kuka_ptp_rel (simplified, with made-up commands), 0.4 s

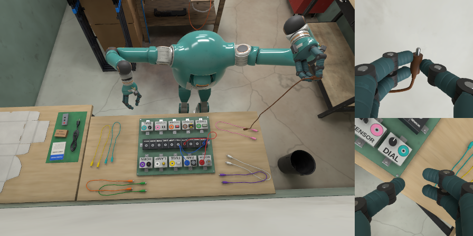R joints -18 81 70 133 96 -95 81, 332 -431 1055, 45 1 -89, 59 -75 29, 21, tips 0 -20 146, 12 19 147, -12 18 146. L joints 115 89 -22 117 62 -88 -130, 462 292 1476, 100 0 0, 0 1 100, 8, tips 0 15 146, 12 -8 146, -12 -11 147. Torso joints 433. Base. Camera 792 -183 1951, -38 1 -93, 4 100 -1

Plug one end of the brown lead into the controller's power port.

R: GRIP(21.2)
L: GRIP(0.0)
